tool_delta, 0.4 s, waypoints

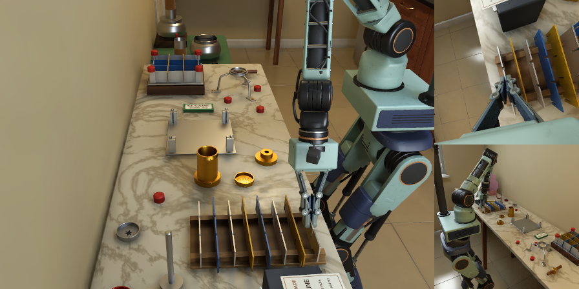R 221 644 723, 2 94 -33, -100 0 -6, 2. Base. Camera 704, 1 53 85, 100 -1 0

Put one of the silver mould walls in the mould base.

R497507427500500500498 B500500500
